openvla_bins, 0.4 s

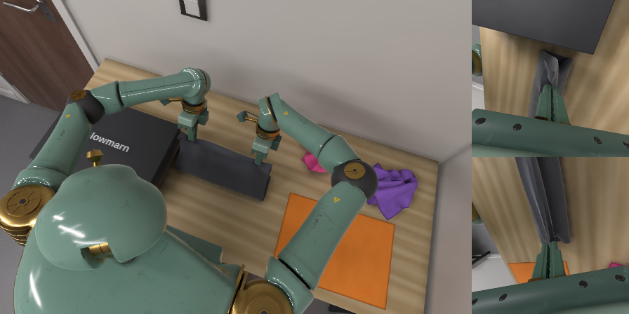R 72 8 987, -12 65 75, 33 -69 65, 2. L -140 -68 1016, -12 65 75, 34 -69 65, 2. Base. Camera 1838, 2 -41 -91

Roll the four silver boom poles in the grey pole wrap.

134 122 154 119 124 129 12 134 122 155 120 124 130 0 128 128 128
